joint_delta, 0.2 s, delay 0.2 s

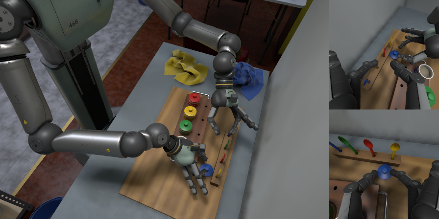R joints 31 23 -34 90 -41 -47 145, 691 -78 888, 63 32 -71, 46 -89 1, 27, tips 0 -23 145, 23 102 129, 0 21 146, -23 99 132. L joints 39 21 -26 84 -62 -29 137, 693 40 965, 48 -61 -63, -79 -62 0, 28, tips 0 24 145, 23 -102 129, 0 -22 147, -23 -103 129. Torso joints 778. Base. Camera 751 -401 1664, -33 46 -83, 81 59 1

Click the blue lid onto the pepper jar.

R505503482485521513493499i500500500m500500500r500503496 L500500500499501500499499t500500500i500500500m500500500r500500500 B500500500
